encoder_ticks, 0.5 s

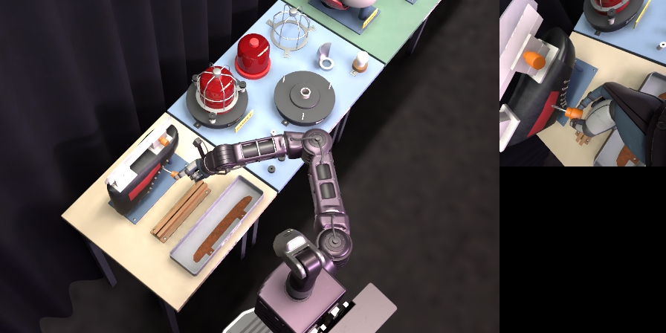R joints 87 44 -91 103 -108 56 -26, 571 -54 192, 31 84 -45, 35 -54 -77, 7, tips 17 27 104, 18 55 106, 5 38 53, -8 36 47, -18 35 43. Torso joints 634. Base. Camera -134 424 1922, 30 -34 -89, -69 -72 4
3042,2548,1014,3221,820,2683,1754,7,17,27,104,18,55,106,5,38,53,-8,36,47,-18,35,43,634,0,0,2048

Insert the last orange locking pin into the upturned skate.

3048,2390,1085,3171,849,2731,2047,0,20,50,95,18,31,94,5,37,53,-8,36,47,-18,34,43,634,0,0,2048
